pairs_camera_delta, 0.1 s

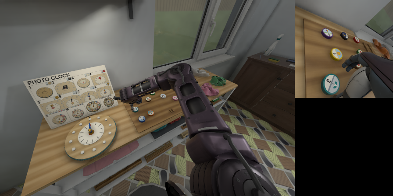R -84 53 675, 1 74 67, 31 -64 70, 67, tips 13 0 104, 20 79 105, 5 78 105, -9 34 55, -18 33 49. Base. Camera 549, 0 -74 -67

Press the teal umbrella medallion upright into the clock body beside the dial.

position x=+0 y=+0 z=+0 grip=-13 thumb thumb_x=+0 thumb_y=+6 thumb_z=+1 index index_x=+0 index_y=-4 index_z=+1 middle middle_x=+0 middle_y=-3 middle_z=+0 ring ring_x=+0 ring_y=+0 ring_z=-1 little little_x=+0 little_y=+0 little_z=+0 | base forward=+0 left=+0 turn_left=+0.0
